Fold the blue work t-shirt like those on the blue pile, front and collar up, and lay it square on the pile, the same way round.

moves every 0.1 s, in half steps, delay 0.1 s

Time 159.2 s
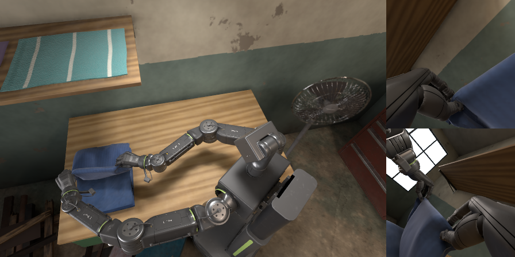C555 R416755370427567509433426508001t515532604i517549607m501542607r489539603l477540592e525740410 L363755357464574556541567438001t519469604i517455606m507458607r489462602l477460592e452724286

hold
hold
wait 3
R506498504 L506496504
R508498508 L507496510 B500502502
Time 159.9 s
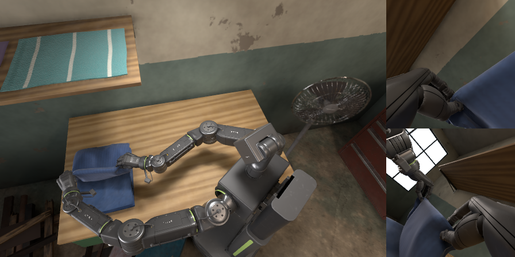C555 R416757370427567510433426508001t515532604i517549607m501542607r489539603l477540592e525742410 L363757357464574556541567438001t519469604i517455606m507458607r489462602l477460592e452725286

R511498517500502502500 L509496521500502500500 B499503505
R513498523 L510498529 B499505507
R516498531500504500500 L514498539500504500500 B499506508
R520498541498504500500 L517498549500504500500 B499507510
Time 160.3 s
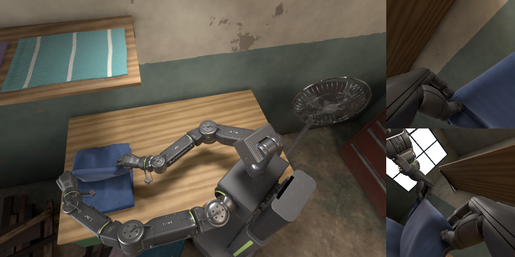C555 R416756369426567509434426508001t515532604i517549607m501542607r489539603l477540592e524742411 L363757356464574556541567438001t519469604i517455606m507458607r489462602l477460592e452725284

R521498549498506500500 L518498559500506500500 B499508511
R525498554500506500500 L522496565500506500500 B498509512
R527498556500506500500e517500543 L522498569500506500500 B498510513
R529498558500508500500e519496545 L524498572500508500500 B498510514
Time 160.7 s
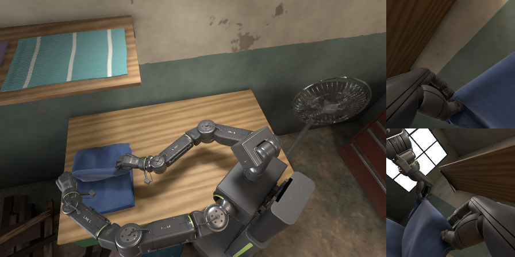C555 R416757369426567508433426508001t515532604i517549607m501542607r489539603l477540592e522743412 L362757356464575556541567438001t519469604i517455606m507458607r489462602l477460592e451725282

R528498562500508500500 L524498574500508502500 B498510514
R528498564500508500500 L523498578500508502500 B498510514
R528498564500508500500 L523496576500506500500 B499510514
R526498560500506500500 L524496574500506500500 B499510513
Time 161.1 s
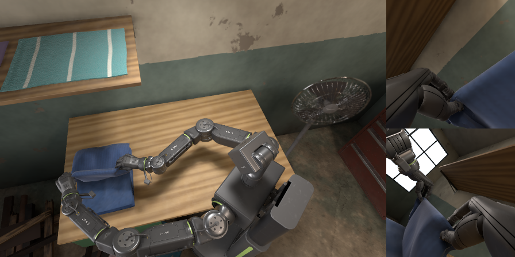C555 R416757368426567509433426508001t515532604i517549607m501542607r489539603l477540592e520743415 L362757355464574556541567438001t519469604i517455606m507458607r489462602l477460592e448725278

R525498556500506500500e522498539 L522498569500506500500 B498509512
R523498551500506500500e520496535 L520498563500506500500 B498508511
R523496545500506502500 L521496555500506500500 B499507510
R520498539 L517496549 B499506509
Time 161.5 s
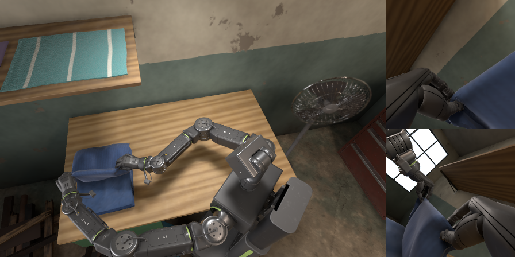C555 R416757369426567509433426508001t515532604i517549607m501542607r489539603l477540592e519743416 L362757356464575556541567438001t519469604i517455606m507458607r489462602l477460592e447725276

R514500535500504500500 L512498539500504500500 B499505507
R513498525 L510496529 B499503505
L509496519 B500502503
R508496508
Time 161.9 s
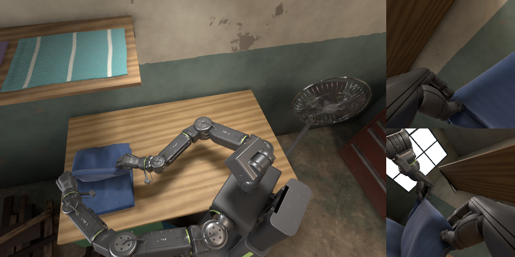C555 R416757369426567509433426508001t515532604i517549607m501542607r489539603l477540592e519743417 L362757356464575556541567438001t519469604i517455606m507458607r489462602l477460592e447725276

R506498506 L506498508
L504498506
R508498506500502500500 L506498508 B500501501
R508498508 L506498508 B499502502
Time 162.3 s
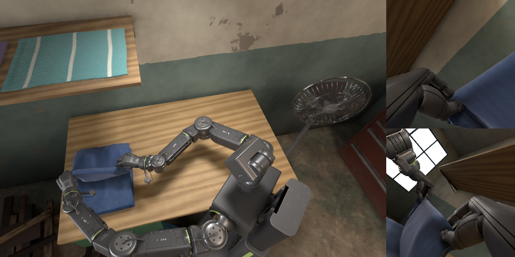C555 R416757370426567509433426508001t515532604i517549607m501542607r489539603l477540592e519743418 L363757357464575556541567438001t519469604i517455606m507458607r489462602l477460592e447725276

R507498510 L505498510500502500500 B499502503
R509498511 L507498512 B500502503
R509498515500502502500 L509498519 B500502503
R509498519 L509498523500502500500 B499503504
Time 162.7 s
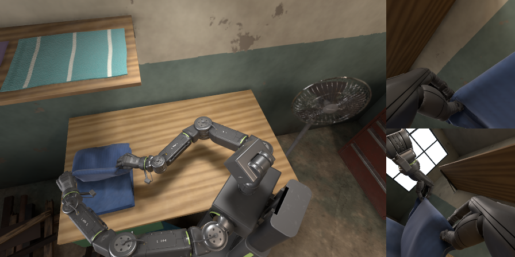C555 R416757369427567509433426508001t515532604i517549607m501542607r489539603l477540592e518743418 L363757357464575556541567438001t519469604i517455606m507458607r489462602l477460592e446725275

R511498521 L509498523 B499503505
R513496519500502500500e509494515 L511496523 B500504505
R513498523500504500500 L510498527500502500500 B500504505
R513498525 L510498531 B499504505
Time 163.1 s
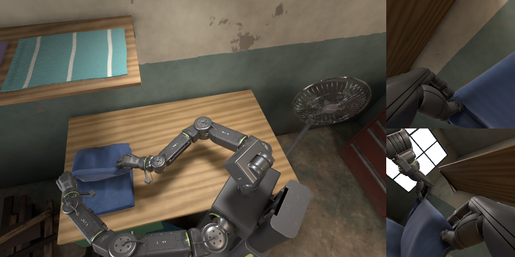C555 R416756369426567509434426508001t515532604i517549607m501542607r489539603l477540592e518743418 L363756356464575556541567438001t519469604i517455606m507458607r489462602l477460592e446725274

R512498527500504500500 L510498533500504500500 B499504506
R516496527 L514496535 B499504506
R514498527500502500500 L514498535500504502500 B499505506
R514498531500504500500 L512498535 B499505507
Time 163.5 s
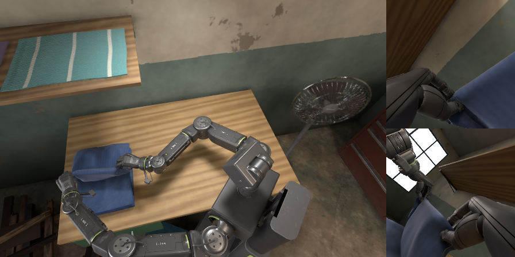C555 R416757369426567509433426508001t515532604i517549607m501542607r489539603l477540592e518743418 L363757357464575556541567438001t519469604i517455606m507458607r489462602l477460592e446726274

R514498531 L512498537500504500500 B499505507
R516498531500504500500e515498519 L514496539500504500500 B499505507
R518498533e517496521 L516496541500504500500 B499505507
R516498533500504500500e515496519 L516496541 B499505508
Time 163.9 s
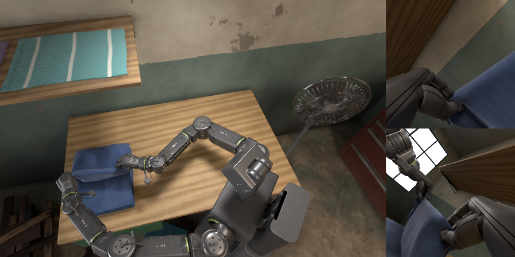C555 R416757369426567509433426508001t515532604i517549607m501542607r489539603l477540592e517743418 L363757356464575556541567438001t519469604i517455606m507458607r489462602l477460592e446726273

R516498533498504500500e515496519 L514498539500504500500 B499506508
R516498533498504500500 L514498539 B499506507
R516498533500504500500 L514498539500504500500 B499505507
R516498533500504502500 L513498543 B499505507
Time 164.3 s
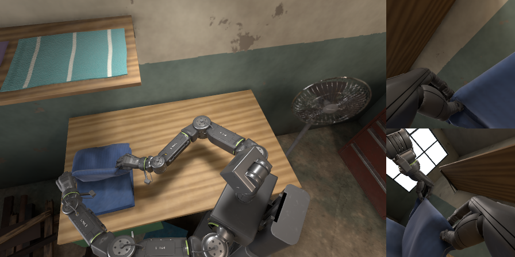C555 R416757369427567509433426508001t515532604i517549607m501542607r489539603l477540592e517742418 L362757356464575556541566438001t519469604i517455606m507458607r489462602l477460592e445726273

R518498535500504502500 L515498543500504500500 B500505507
R516498533500504500500 L514498539 B500505507
R514498533500504500500 L512500539500504500500 B499505507
R514498531500504500500 L514498537 B499505507
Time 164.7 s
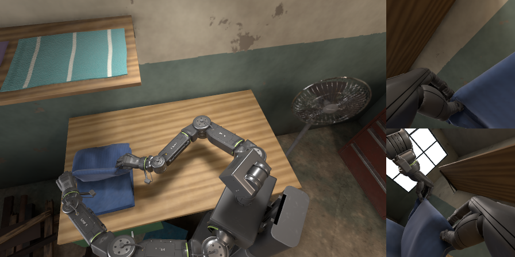C555 R416757369426567509434426508001t515532604i517549607m501542607r489539603l477540592e517743419 L362757356464575556541566438001t519469604i517455606m507458607r489462602l477460592e445726273

R516498529 L514496535500504502500 B499505507
R516498529500504500500 L514496535 B499505507
R514498527e513492515 L512498535 B499505506
R512498527500504500500 L510498531500502500500 B499504505
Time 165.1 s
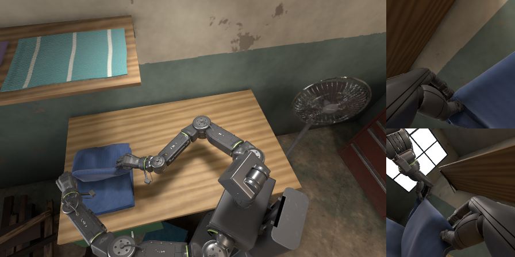C555 R416757369426567509433426508001t515532604i517549607m501542607r489539603l477540592e517743418 L363757356464575556541567438001t519469604i517455606m507458607r489462602l477460592e445726272

R513498525 L510498531 B499504505
R513498525 L512498529500504500500 B500504505
R513498523500502500500 L510498527 B500503505
R509498519500502500500 L509498523 B499503504
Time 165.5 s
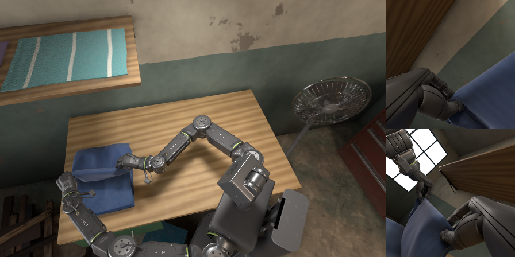C555 R416757369426567509433426508001t515532604i517549607m501542607r489539603l477540592e517742419 L363757356464575556541566438001t519469604i517455606m507458607r489462602l477460592e445727273

R511498519 L509498521 B499503504
R511496515500502502500 L511496517 B500502503
R509498513 L507498514502502500500 B500502503
R507500512500502500500 L507500514 B500502502
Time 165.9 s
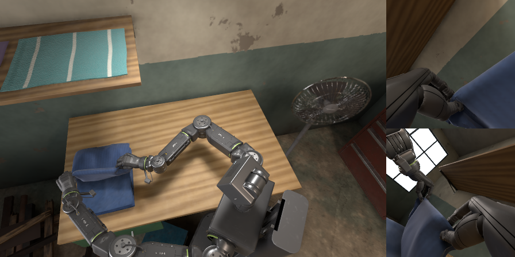C555 R416756369426567509434426508001t515532604i517549607m501542607r489539603l477540592e517742419 L363756357464575556541567438001t519469604i517455606m507458607r489462602l477460592e446727273

L505498510 B500501502
R506498504 L506498506
L506498504
hold
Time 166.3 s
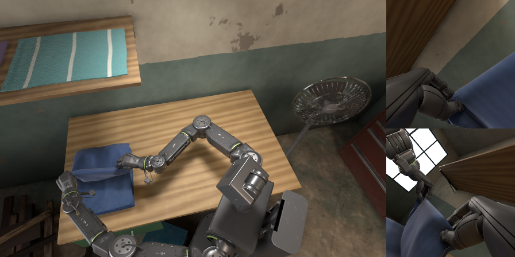C555 R416757370426567509433426508001t515532604i517549607m501542607r489539603l477540592e517742419 L362757357464574556541567438001t519469604i517455606m507458607r489462602l477460592e446727274

hold
hold
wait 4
R504502494500504498500 L504500494500502500500
R505504490498506498500 L505504488498502500500
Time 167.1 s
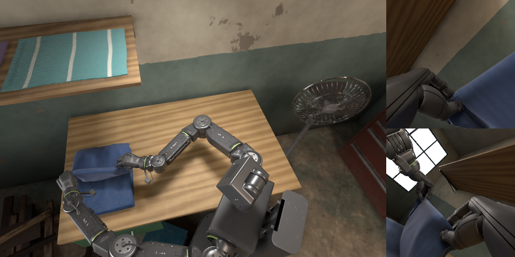C555 R416757370426567509433426508001t515532604i517549607m501542607r489539603l477540592e517742419 L363757357464574556541567438001t519469604i517455606m507458607r489462602l477460592e446728274

R505508482498510496500 L507508482498504500500
R505510478498512494500 L507510478496506498500
R506512474498516492500 L508514474496508498500
R508514472498518492500 L508516472496508498500
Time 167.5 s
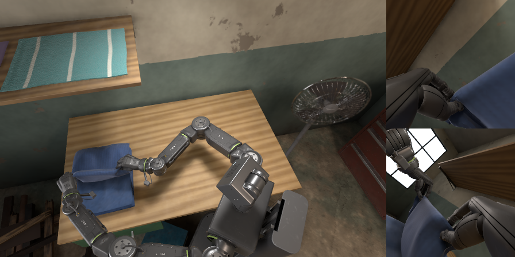C555 R417758367429569513432428513001t515532604i517549607m501542607r489539603l477540592e514743416 L363758355466575556539566436001t519469604i517455606m507458607r489462602l477460592e445728272

R510518469496520492500 L508518470496508498500
R510518467497522490500 L510518469494510498500
R508518468497520490500t502531484 L508518470494508498500
R506516460496514492500e464478460 L508514474496508498500
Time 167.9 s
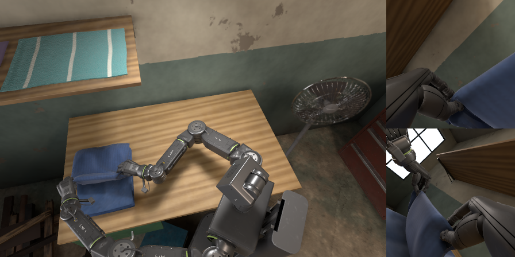C555 R418761363434573519430432522001t515532604i517548607m501542607r489539603l477540592e509745409 L364761350470577556537564432001t519469604i517455606m507458607r489462602l477460592e445728269

R508518438494506492500 L507512478496506498500
R508514468498514492500e451290423 L507512478496506498500e500506502
R509514487499522490500e454272403 L510516473496508498500
R508512506501532490500e465282386 L510520467494510498500
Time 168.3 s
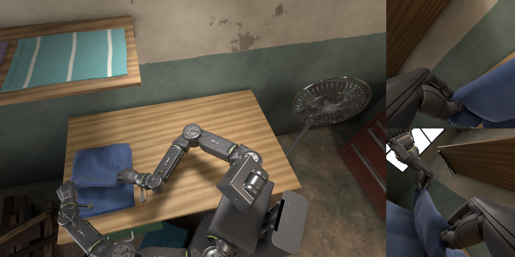C555 R418765353439577519428436526001t515531604i517548607m501542608r489539603l477540592e501726399 L365764347473579555535562430001t519469604i517455606m507458606r489462602l477460592e445728267

R510512505497534488500e478374396 L512524463492512498500
R509516483495526486500m504487492e481444415 L512524465492512498500
R510522471493520484500e484478435 L512526465492510498500
R510524465491514483500e485492445 L510526465490508497500
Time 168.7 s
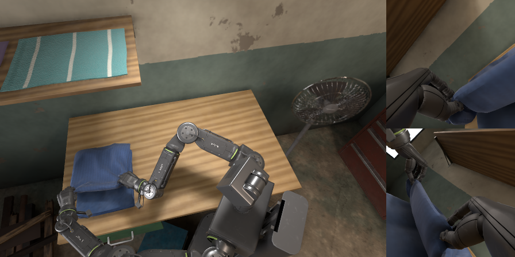C555 R419768353448581528429441539002t515531605i518548607m501542607r489539603l477540592e498710384 L366768340477581554531559425000t519469604i517455606m507458606r489462602l477460592e445730265

R510524465491512485500e487500451 L510524465490508497500
R508522464491512485500e489504457 L510522467492508498500
R508522468491512487500e488508459 L510520469492508498500
R508520472493510488500e490508463 L510518473492508496500
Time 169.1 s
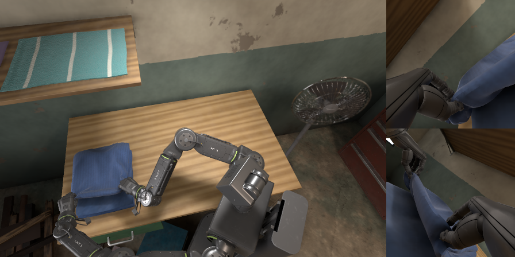C555 R421773347457586527428449547002t515531605i518548607m501542607r489539603l477540592e496710377 L367773335481584551528555421000t519469604i517455606m507458606r489462602l477460592e445731263

R508518474493510490500e492508467 L510518475492506498500
R507516478495508490500e494508474 L509516479494506498500
R507512480494506492500e493510478 L509512483496506498500
R507510484496506494500e495508482 L507510484496504498500
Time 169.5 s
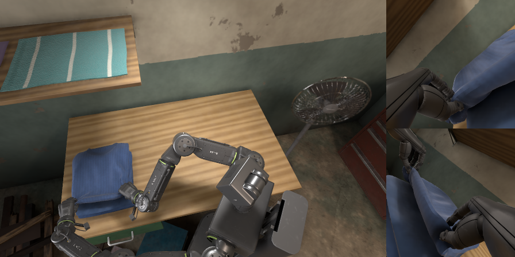C555 R422776343464589526428455553002t515531605i518548607m501542607r489539603l477540592e494711372 L368776330484586549526551418000t519469604i517455606m507458606r489462602l477460592e445732262

hold
hold
hold
hold
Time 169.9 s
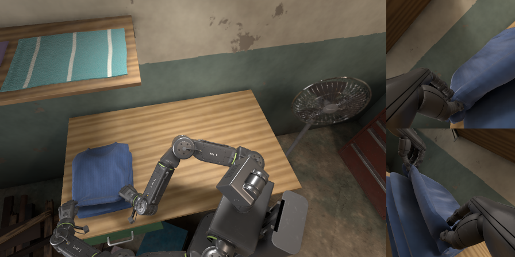C555 R422777341466591526428458555002t515531605i518548607m501542607r489539603l477540592e494711371 L368777329486587548525550417000t519469604i517455606m507458606r489462602l477460592e445732263

hold
hold
R504498502 L506496502
R504498504 L508496504
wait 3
